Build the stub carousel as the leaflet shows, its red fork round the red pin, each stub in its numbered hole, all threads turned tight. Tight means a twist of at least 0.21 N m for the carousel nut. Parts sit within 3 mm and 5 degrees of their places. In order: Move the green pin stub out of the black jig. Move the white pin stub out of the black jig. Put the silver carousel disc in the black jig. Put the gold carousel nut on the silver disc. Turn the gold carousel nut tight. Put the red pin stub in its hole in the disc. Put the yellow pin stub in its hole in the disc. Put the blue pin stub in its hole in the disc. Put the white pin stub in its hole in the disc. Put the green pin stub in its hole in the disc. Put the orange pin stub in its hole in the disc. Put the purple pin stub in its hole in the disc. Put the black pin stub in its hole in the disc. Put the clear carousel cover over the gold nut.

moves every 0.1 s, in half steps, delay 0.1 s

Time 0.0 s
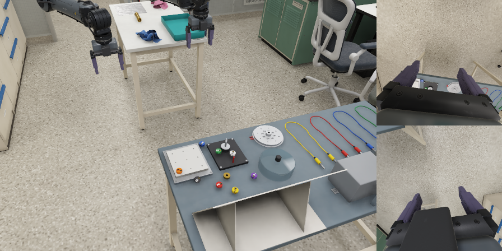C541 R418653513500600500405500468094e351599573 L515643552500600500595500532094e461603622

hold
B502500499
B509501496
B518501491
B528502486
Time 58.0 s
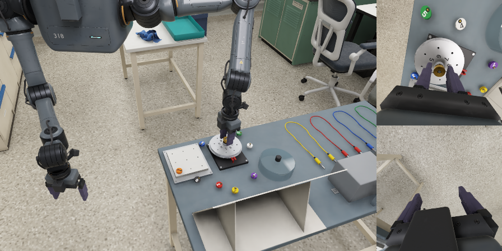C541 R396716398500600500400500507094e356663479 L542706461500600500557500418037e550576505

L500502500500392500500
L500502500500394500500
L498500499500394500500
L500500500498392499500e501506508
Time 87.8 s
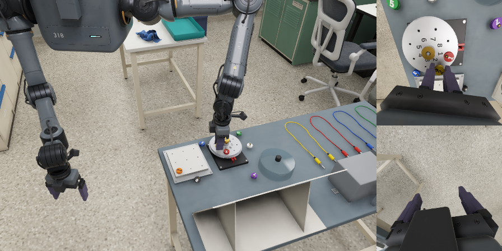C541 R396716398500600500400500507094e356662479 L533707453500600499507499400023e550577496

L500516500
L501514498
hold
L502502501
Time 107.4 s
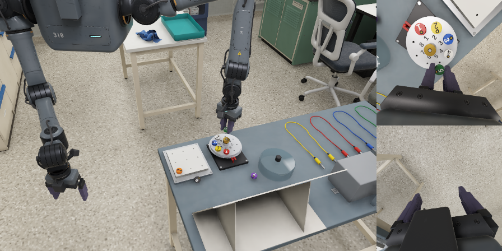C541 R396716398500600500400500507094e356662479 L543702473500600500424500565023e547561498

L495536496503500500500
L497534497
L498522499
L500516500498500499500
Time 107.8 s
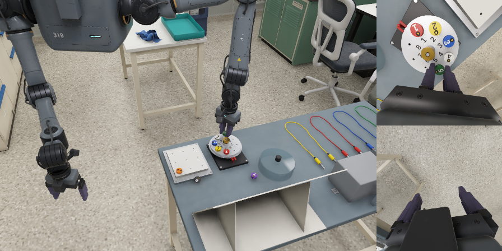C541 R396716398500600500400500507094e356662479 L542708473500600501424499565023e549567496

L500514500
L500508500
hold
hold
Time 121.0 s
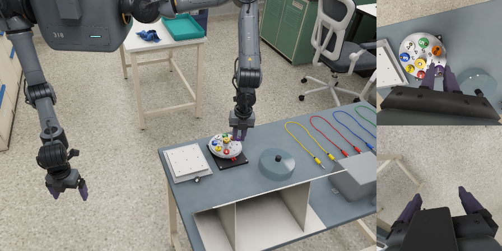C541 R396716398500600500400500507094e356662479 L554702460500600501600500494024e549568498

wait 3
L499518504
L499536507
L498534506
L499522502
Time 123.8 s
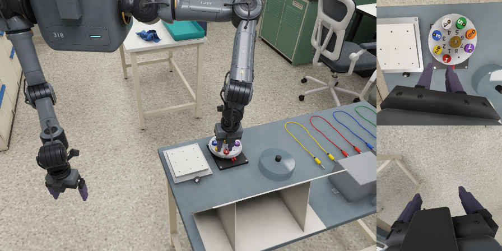C541 R396716398500600500400500507094e356662479 L535701441496599513599503512034e550583490

L434522432513484500500
L434522430510484501500
L435522431510486501500e459568422
L437524435513486500500e452548411
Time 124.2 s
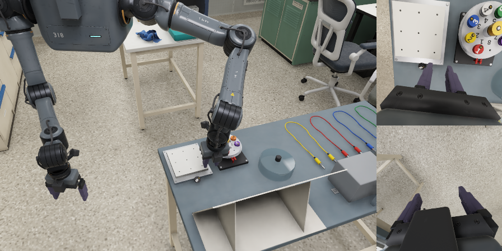C541 R396716398500600500400500507094e356662479 L521706426493598521597502524034e544603476

L451526447511488499500e455530421
L472532468506492500500e468516448
L491530489e484508476
L500516500
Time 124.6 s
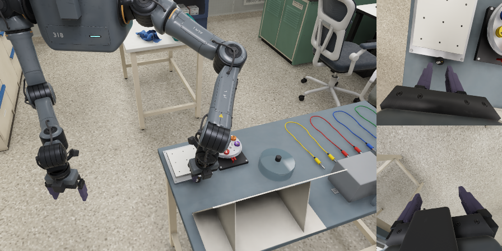C541 R396716398500600500400500507094e356662479 L512712417491596527595500532034e535611460

L502502501500500500500
L500500500
hold
hold
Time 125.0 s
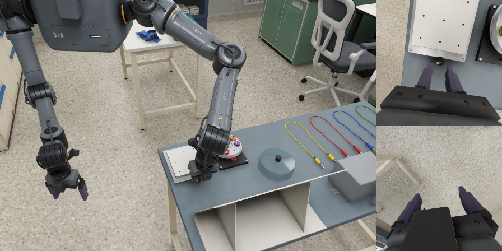C541 R396716398500600500400500507094e356662479 L512713417491596527595500532034e534611459

hold
hold
L499518507503500500500
L498534511e492504491
L495534512502500501500e494502489
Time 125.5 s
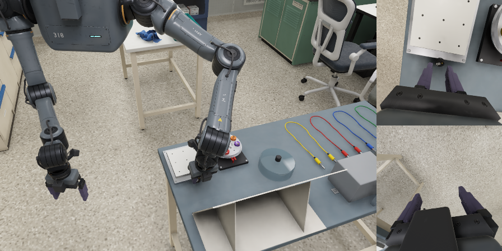C541 R396716398500600500400500507094e356662479 L512716418491595528595500532034e534612459

L499524507502500501466
L499514504
hold
hold
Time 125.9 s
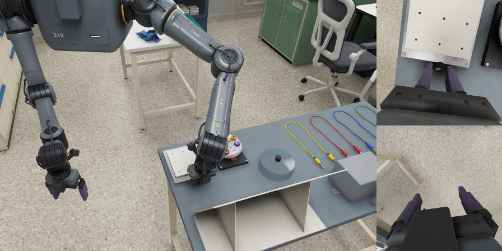C541 R396716398500600500400500507094e356662479 L511721419490595529595500532034e533613457

hold
hold
L502496501
L504474501496504502500
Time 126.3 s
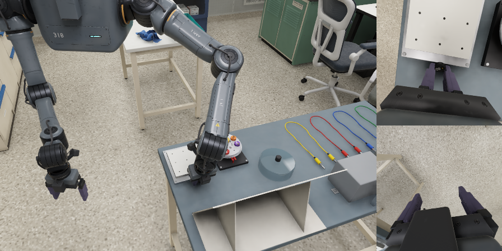C541 R396716398500600500400500507094e356662479 L511720419490595529595500532024e533613457

L509452505493512505500
L529450525485530511500
L550460543476548519500
L562468556472556520500
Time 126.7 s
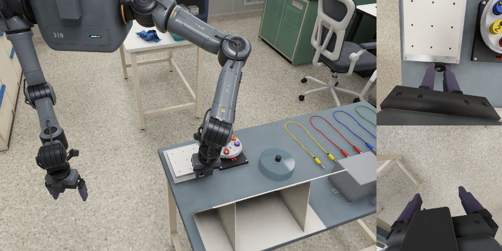C541 R396716398500600500400500507094e356662479 L515711423489597522599508515024e539607464

L564472558469558518500
L562472556468558515500
L562472556468558512500
L565474556467558508500
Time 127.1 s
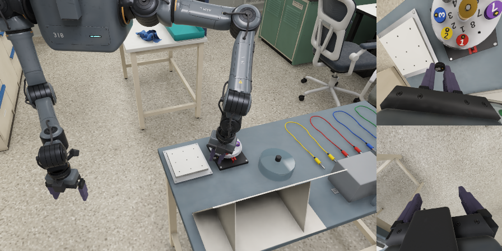C541 R396716398500600500400500507094e356662479 L530705435482598505593518468024e549590485

L565472556465558507500
L562472556465558504500
L559478551466554502500
L541500535475540502500
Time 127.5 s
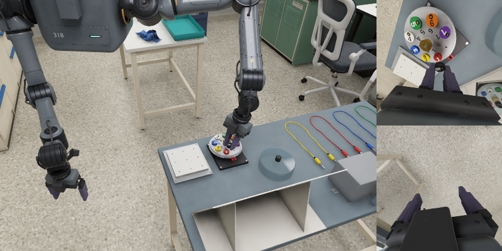C541 R396716398500600500400500507094e356662479 L544699448477597489569508428024e550573500

L521520518484524500500
L508518507
L502506501498502499500
hold
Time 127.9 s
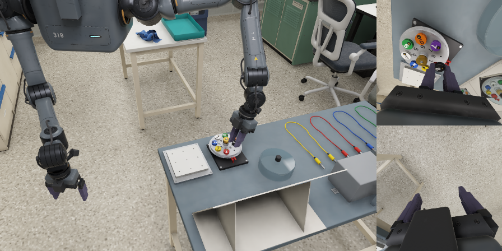C541 R396716398500600500400500507094e356662479 L548701451474595483556500417024e549571502

hold
hold
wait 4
L502520501
L503538500501500498500
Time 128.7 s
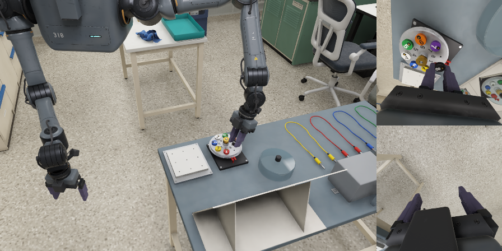C541 R396716398500600500400500507094e356662479 L548701451475595483556500417024e549571503

L500536500
L500524500
L502518501
L502514501
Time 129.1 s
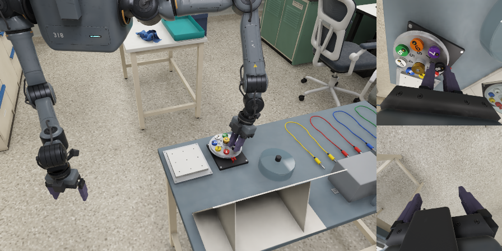C541 R396716398500600500400500507094e356662479 L548708451475595483556500417024e550576499

hold
L502502501
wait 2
L502502501500500500510
hold
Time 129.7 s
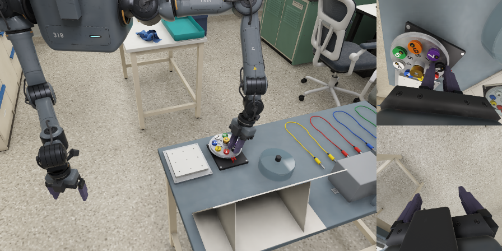C541 R396716398500600500400500507094e356662479 L548710451475595483556500417024e550577498

hold
hold
hold
hold
L503488503
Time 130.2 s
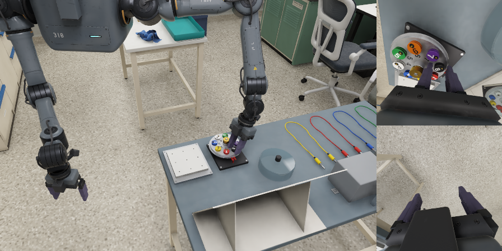C541 R396716398500600500400500507094e356662479 L549710451475595483556500417033e550577498

L509466505501500498500
L531454498504500495500e497476521
L563458486506500490500
L582470473509502487500
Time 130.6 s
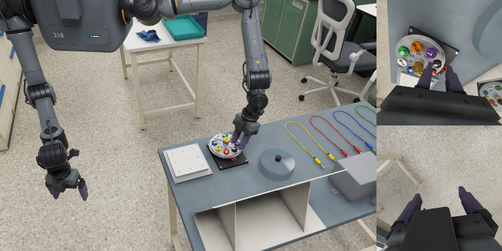C541 R396716398500600500400500507094e356662479 L554703451478596485556500417034e550573501

L587480470510502485500
L590484467510500485500
L590486467512500484500
L590486467512500484500
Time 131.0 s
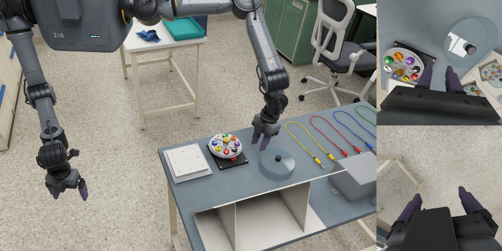C541 R396716398500600500400500507094e356662479 L574698444489599492556500417034e550576497

L590488467510502485500
L570500474509502487500
L539520486505500491500
L515524495504500495500
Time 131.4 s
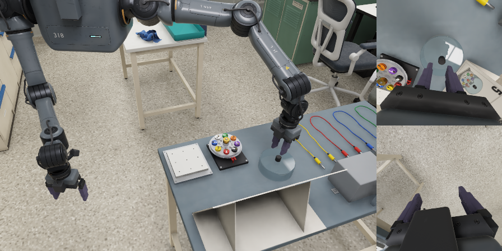C541 R396716398500600500400500507094e356662479 L590697438498600499555500417034e549588488

L506514500
hold
hold
hold
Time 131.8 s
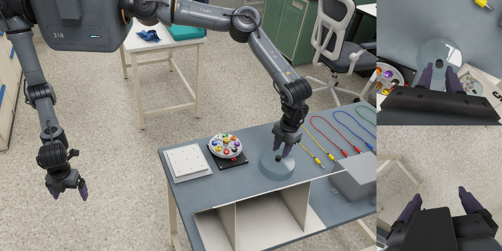C541 R396716398500600500400500507094e356662479 L592700438500600501555501417034e549592485

hold
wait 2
L500522500
L502542501
L500542500
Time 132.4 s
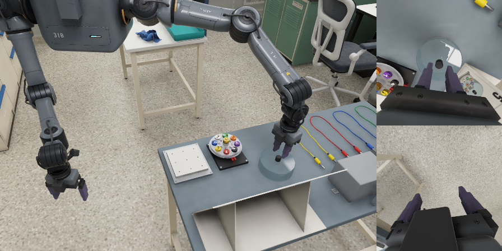C541 R396716398500600500400500507094e356662479 L592700438500600500555500417034e548593484

L502530501498500499500
L502516501
L500506500
hold
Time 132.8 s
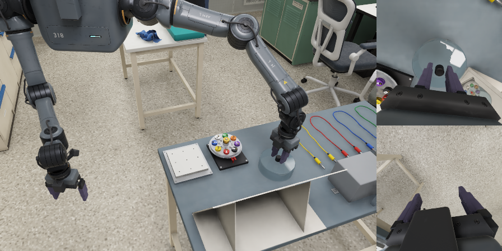C541 R396716398500600500400500507094e356662479 L592708438500600500555500417034e547597482

L500500500500500500466
hold
hold
hold
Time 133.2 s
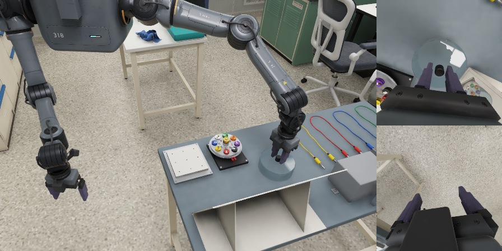C541 R396716398500600500400500507094e356662479 L592709438500600500555500417033e547597482

hold
hold
L500494500
L500470500
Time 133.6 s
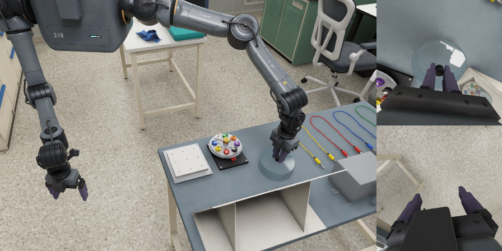C541 R396716398500600500400500507094e356662479 L592709438500600500555500416021e547597482

L500438500
L490412505
L474406512
L447426525
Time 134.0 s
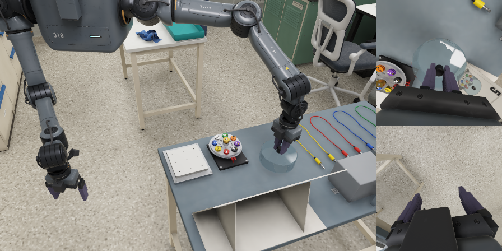C541 R396716398500600500400500507094e356662479 L590694439501600500555499417021e549588487

L420454537502498501500e500430564
L403480545
L400494546
L400500548
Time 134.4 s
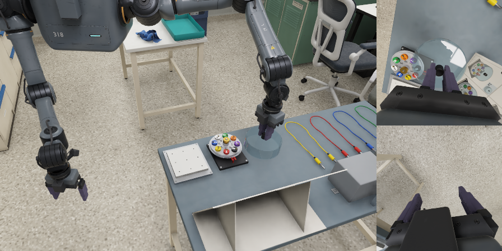C541 R396716398500600500400500507094e356661479 L572685447501600500556500417021e550572501

L401500547
L400500546
L405502542
L430516532
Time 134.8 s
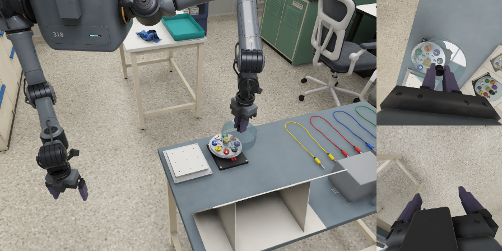C541 R396716398500600500400500507094e356662479 L550685457501600500556500417021e548563509

L458530522
L481538510
L496536502
L500520500500498500500
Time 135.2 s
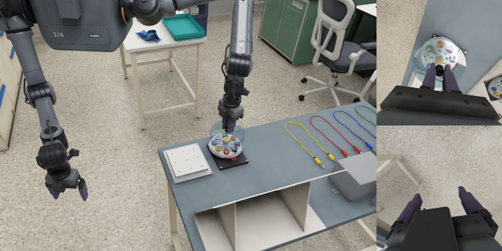C541 R396716398500600500400500507094e356662479 L542692461500600501556500417021e548564509

hold
L500500500
hold
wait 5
L502510501
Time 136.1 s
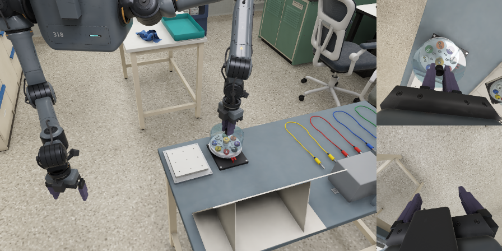C541 R396716398500600500400500507094e356662479 L542694461500600500557500418021e548566507

L502522501499500502500
L500522500
L503516500
L501514498
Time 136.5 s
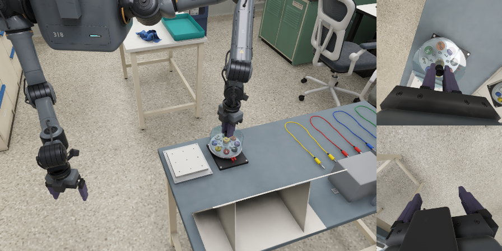C541 R396716398500600500400500507094e356662479 L542697461500600500557500418021e549568506

L500514500
hold
hold
hold
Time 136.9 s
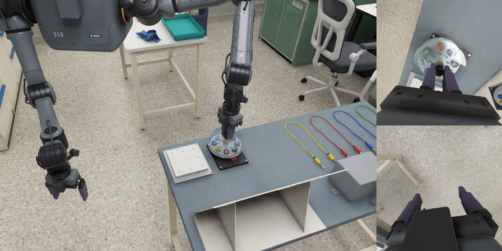C541 R396716398500600500400500507094e356662479 L542700461500600500557500418021e549569505

L500500500
hold
hold
hold
L500500500500500500513
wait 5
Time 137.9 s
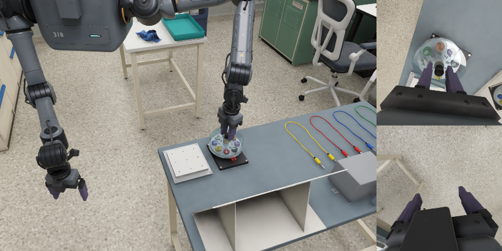C541 R396716398500600500400500507094e356662479 L542700461500600500557500418034e549569505

L500490500500500500526
L500468500
L504444498
L510426495
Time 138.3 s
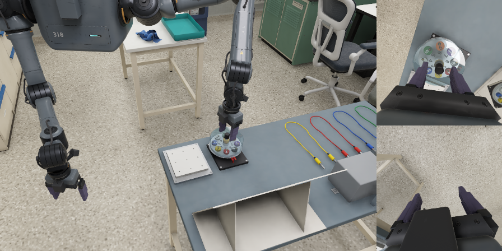C541 R396716398500600500400500507094e356662479 L542697461500600500557500418060e549567506

L518424492
L520442489
L516466490
L510486495
